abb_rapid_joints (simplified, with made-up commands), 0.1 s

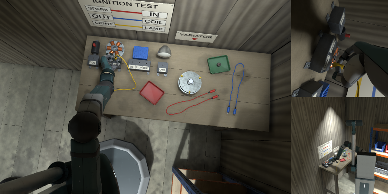R joints -74 59 95 -38 -67, 280 662 58, 70 43 -56, -52 86 1, 1, tips 17 33 107, 19 55 109, 6 45 62. Torso joints 684. Base. Camera 330 216 1222, 4 17 -98, 97 -25 -1
MoveAbsJ [-73.6,59.1,95.0,-38.0,-67.1], v10, fine, tool0;
g_MoveTo 1.4;
Set_thumb [17.4,33.5,106.9];
Set_index [19.4,55.0,109.1];
Set_middle [6.4,44.9,61.7];
Set_torso [683.6];
Set_base [0.0,0.0,0.0];

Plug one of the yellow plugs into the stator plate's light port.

MoveAbsJ [-73.6,59.7,94.6,-38.3,-67.1], v30, fine, tool0;
g_MoveTo 0.0;
Set_thumb [17.9,43.8,100.9];
Set_index [21.5,40.1,98.3];
Set_middle [6.4,44.8,61.8];
